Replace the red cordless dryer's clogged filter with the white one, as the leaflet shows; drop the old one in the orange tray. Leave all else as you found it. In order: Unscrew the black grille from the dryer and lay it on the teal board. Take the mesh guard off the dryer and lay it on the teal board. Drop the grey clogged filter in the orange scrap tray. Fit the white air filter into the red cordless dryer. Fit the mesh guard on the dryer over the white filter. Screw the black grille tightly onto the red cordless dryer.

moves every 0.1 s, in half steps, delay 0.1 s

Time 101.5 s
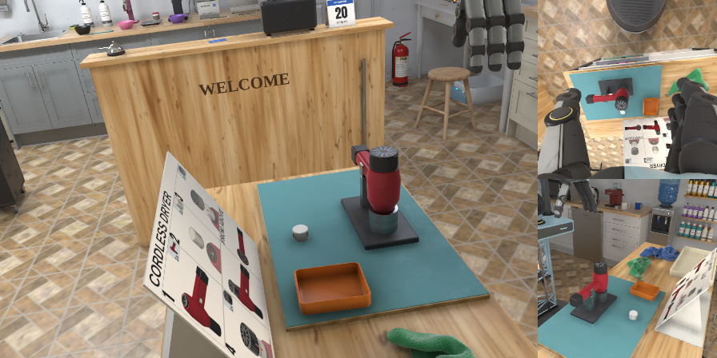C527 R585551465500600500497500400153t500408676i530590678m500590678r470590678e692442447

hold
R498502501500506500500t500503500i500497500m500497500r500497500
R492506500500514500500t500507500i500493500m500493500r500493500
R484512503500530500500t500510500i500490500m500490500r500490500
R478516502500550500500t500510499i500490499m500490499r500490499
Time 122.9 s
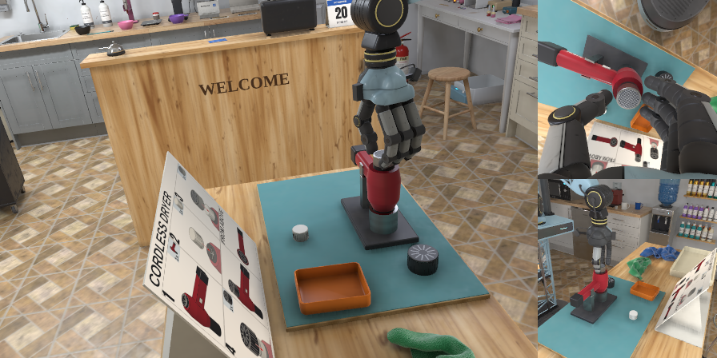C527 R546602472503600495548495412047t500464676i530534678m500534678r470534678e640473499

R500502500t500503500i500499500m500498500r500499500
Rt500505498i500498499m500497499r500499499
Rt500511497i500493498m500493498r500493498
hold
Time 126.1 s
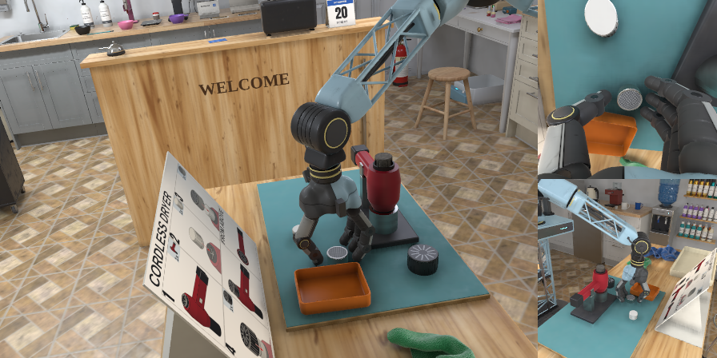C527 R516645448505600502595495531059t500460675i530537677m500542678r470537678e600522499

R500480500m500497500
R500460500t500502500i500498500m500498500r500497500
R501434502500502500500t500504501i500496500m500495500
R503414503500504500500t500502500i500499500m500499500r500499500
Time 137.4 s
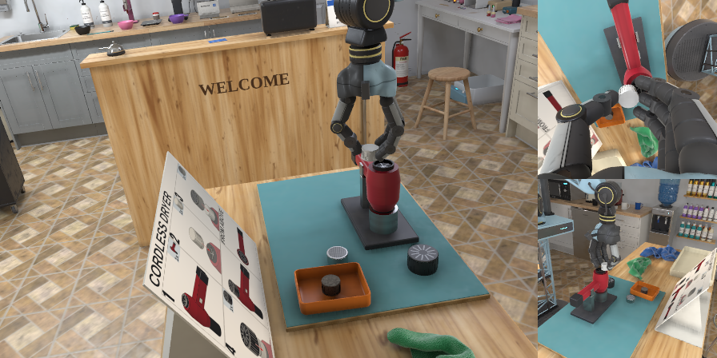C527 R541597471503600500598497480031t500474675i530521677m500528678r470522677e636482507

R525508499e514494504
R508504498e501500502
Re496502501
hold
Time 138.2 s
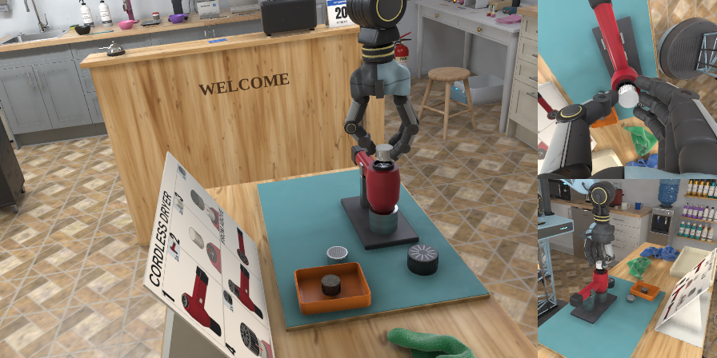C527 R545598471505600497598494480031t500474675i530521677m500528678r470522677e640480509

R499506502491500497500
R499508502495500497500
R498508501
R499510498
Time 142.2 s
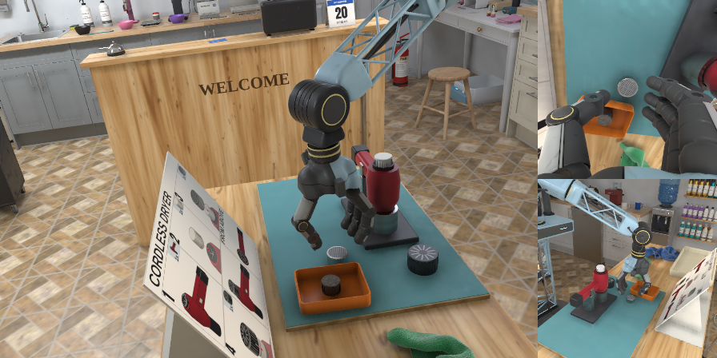C527 R516634448506600501595494531058t500459676i530539678m500539678r470539678e603516499

hold
hold
R500516500
R500532500
R500544500
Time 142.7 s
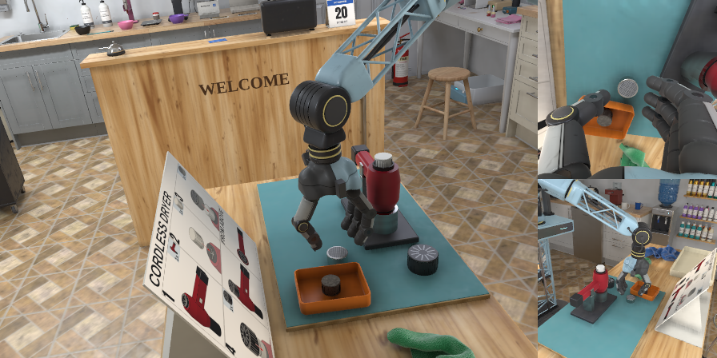C527 R516635448505600502595495531058t500459676i530539678m500539678r470539678e603516499

R500540500t500502500i500498500m500498500r500498500
R502530499t500505500i500495500m500494500r500495500
R500518500t500508500i500491500m500491500r500491500
R500510500t500511500i500489500m500489500r500489500
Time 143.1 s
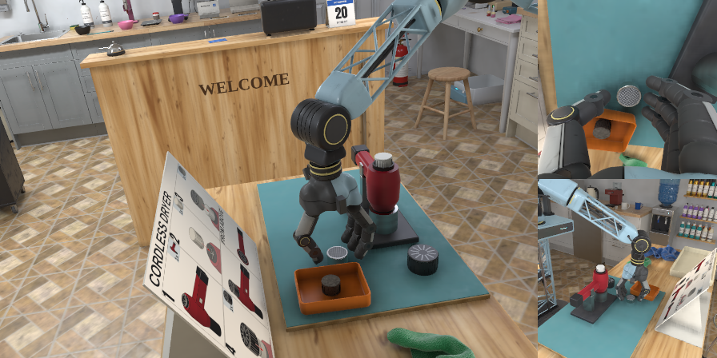C527 R516643448505600502595494531056t500459676i530538678m500538678r470539678e600520498

Rt500502500i500499500m500499500r500499500
Rt500505499i500498499m500498499r500498499
Rt500508498i500498499m500495498r500498499
Rt500510497i500495499r500495499
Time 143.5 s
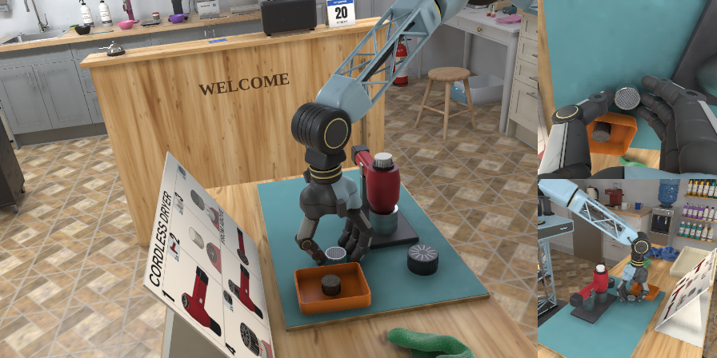C527 R516645448505600502595494531042t500466676i530531678m500532678r470531678e600521498

Rm500494499
R501498502t500508498i500496499m500491498r500496499
R501482502m500490498e506494507
R502460499i500498500m500489498r500498500e512482507
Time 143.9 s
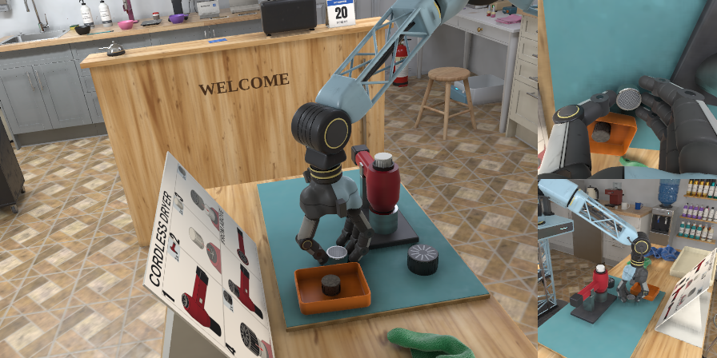C527 R516645448505600502595494531039t500470675i530526677m500533678r470526677e600521498

R502428501500508500500e522460504
R506400505500516500500r500499500e532440501
R512382511500522500500t500508499i500499500r500499500e540428503
R520376517500526500500e549424504
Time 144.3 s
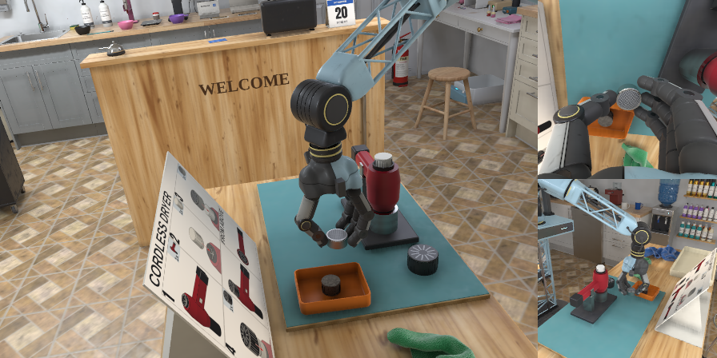C527 R517631448505600501596495526039t500471675i530524677m500532678r470524677e604513499

R533380526500528500500e559422510
R546388535499528498500t500508498i500498500m500487497r500498500
R562402548499528498500
R576422559499528498500
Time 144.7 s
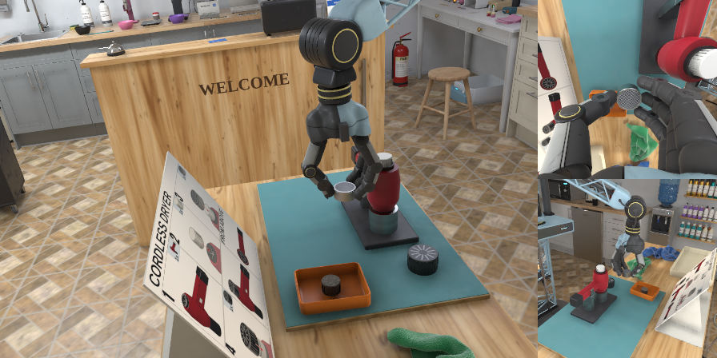C527 R522609452504600501599496509039t500471676i530524677m500533679r470524677e617496501

R584450565499528498500
R582474566499526498500
R566494554499522498500
R546504535499514498500
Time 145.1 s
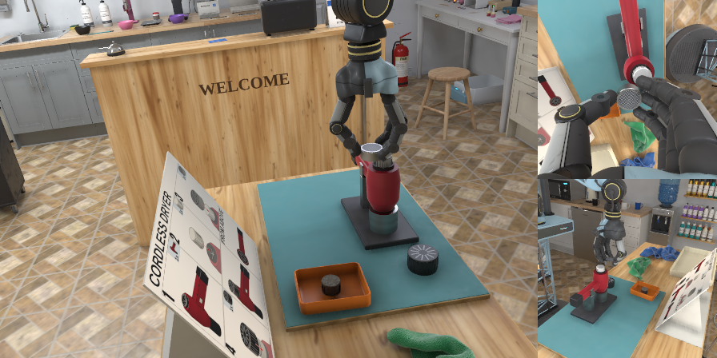C527 R540594466504600500599496487038t500471675i530522677m500533679r470522677e636481506

R522506517499506498500
R506504505499502498500
hold
R500500500
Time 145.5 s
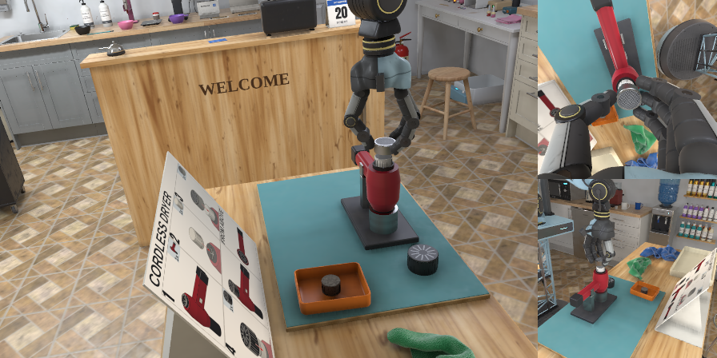C527 R546595471505600499598495480038t500471675i530522677m500533679r470522677e641478508

hold
R500502500
R498504501
R496506501
R498506501
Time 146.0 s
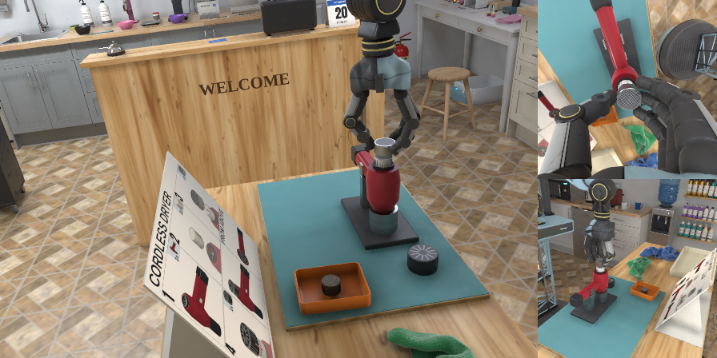C527 R545596471505600499598495480038t500471675i530522677m500533679r470522677e641479508

R500508500
R500510500
R500512500
R500512500
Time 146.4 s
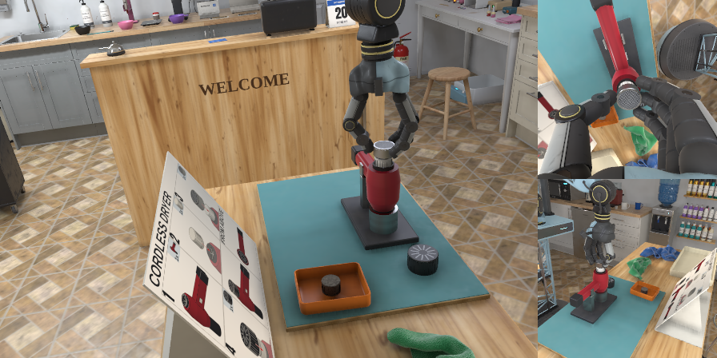C527 R545597471505600499598495480038t500471675i530522677m500533679r470522677e640479508

R500510500
R500510500
R500510500
R500512500
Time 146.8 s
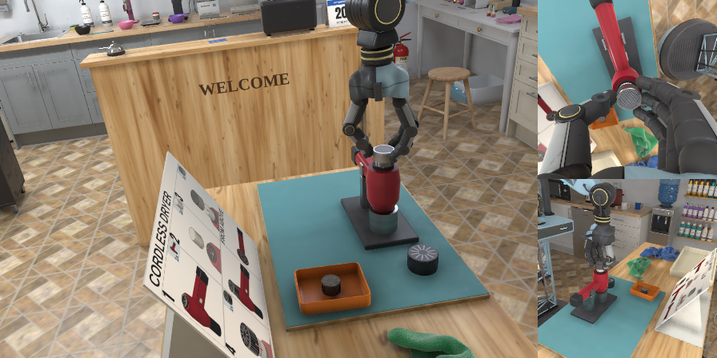C527 R545600471505600499598495480038t500471675i530522677m500533679r470522677e639480508

R500512500
R500510500
R500506500
hold
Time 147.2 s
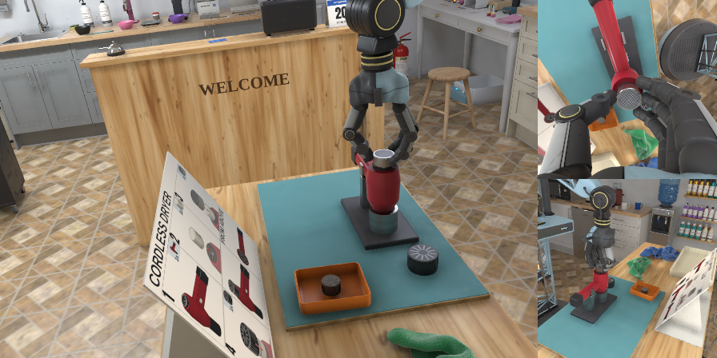C527 R545602471505600499598495480038t500471675i530522677m500533679r470522677e638481509

hold
Rt500504499m500493499
Rt500499500m500499500
Ri500501500m500501500r500501500
Rt500499500
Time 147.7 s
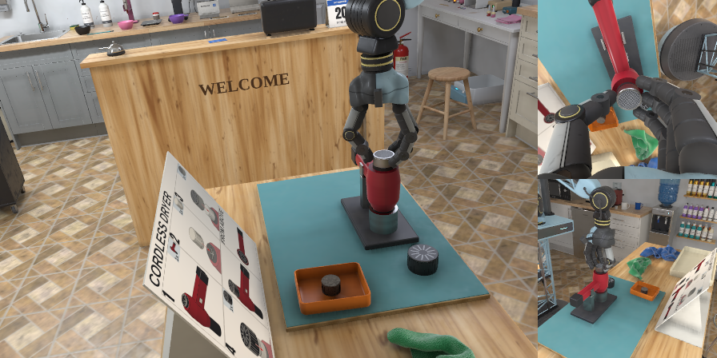C527 R545602471505600499598495480040t500470676i530522677m500533679r470522677e638481509

Rt500499500i500502500m500501500r500502500
Ri500502500m500501500r500502500
Rt500495500i500505500m500504500r500505500
Rt500496500i500504500r500504500
Ri500506501m500502500r500506501
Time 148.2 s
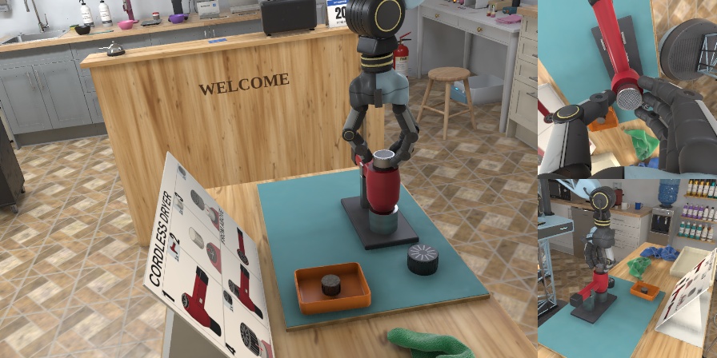C527 R545602471505600499598495480046t500467676i530526677m500536679r470526677e638481509

Ri500505501m500499499r500505501
R500488500t500497500i500507501m500500499r500507501e504500505
R500470500t500494500i500509500m500504499r500509500
R501456498t500497500i500505500m500502500r500505500
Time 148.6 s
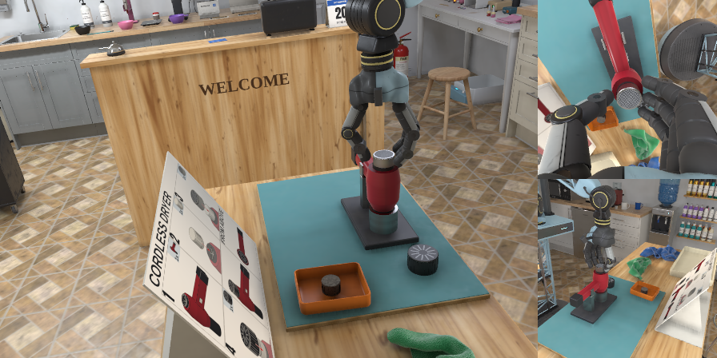C527 R545601471505600499598495480050t500464676i530532678m500537678r470533678e638481509

R504450493t500495500i500506500m500504500r500505500
R510466472500502500500t500493500i500507500m500506500r500507500
R521494444501506502500t500490500i500510500m500510500r500510500
R530530416501508502500t500491500i500508500r500509500
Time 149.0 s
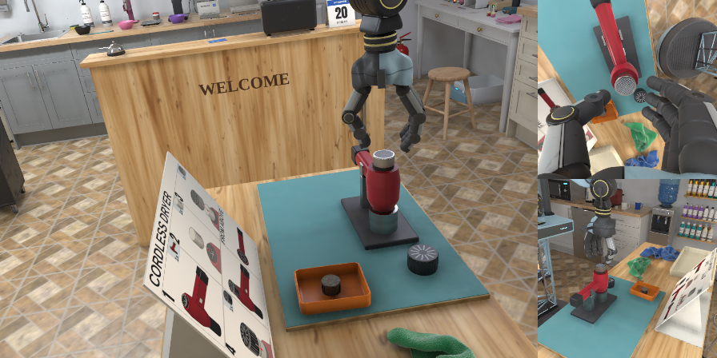C527 R547593467505600499598495479062t500458676i530541678m500543678r470541678e642477507

R535554400501510502500m500504500
R536578402501510502500m500500501
R532594411501512504500m500499500
R525606430501512504500e445524470
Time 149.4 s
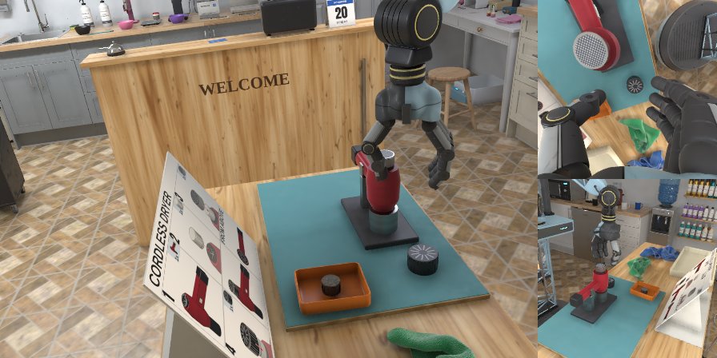C527 R554606448503600499596497472074t500451676i530547678m500548678r470547678e638475499

R519612451501510504500
R512600471499508502500
R508574485499506502500
R503540495501504502500
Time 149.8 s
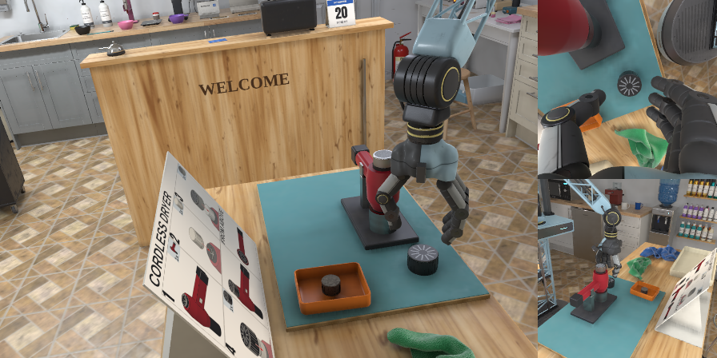C527 R557628438501600500593499465074t500451676i530547678m500547678r470548678e626481493

R502516499501502502500
hold
hold
hold
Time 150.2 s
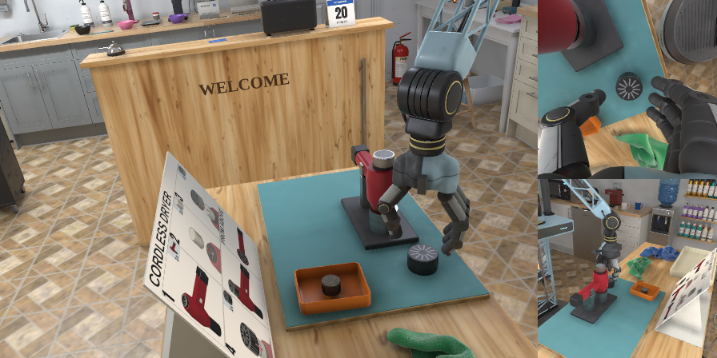C527 R558631438500600500593500463074t500451676i530547678m500547678r470548678e623483491

hold
R500518500
R500538500
R500550500
R500546500t500502500i500498500m500498500r500498500
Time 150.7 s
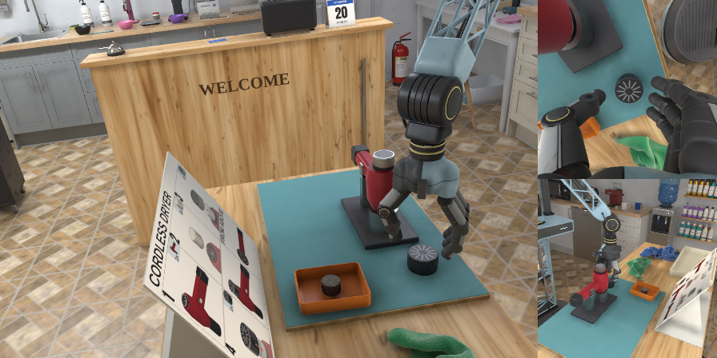C527 R558635438500600500593500463074t500451676i530547678m500547678r470548678e621485491

R502534499t500505500i500495500m500495500r500495500
R500522500t500509500i500492500m500491500r500492500
R500512500t500511500i500489500m500489500r500489500
Rt500512500i500489500m500489500r500489500
